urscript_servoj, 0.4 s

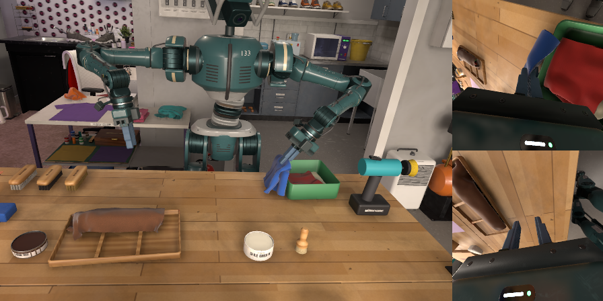R joints 102 79 -107 118 92 -71 -52, 406 -322 172, 17 18 -97, -99 0 -17, 30. L joints 50 74 -68 119 99 -53 40, 375 204 109, 8 -59 -80, -7 80 -59, 3. Torso joints 497. Base. Camera 1352 -60 604, -90 5 -43, 3 100 6
servoj([1.7829, 1.3838, -1.8655, 2.0656, 1.5989, -1.2313, -0.9145]) # right
rq_move(185) # right
servoj([0.8726, 1.2845, -1.1875, 2.0825, 1.7249, -0.9304, 0.6972]) # left
rq_move(247) # left
set_torso([0.497])
set_base([0.000, 0.000, 0.0000])

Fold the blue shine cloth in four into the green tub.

servoj([0.8449, 1.3642, -1.1664, 2.0506, 1.8253, -0.9359, 0.5601]) # left
rq_move(255) # left
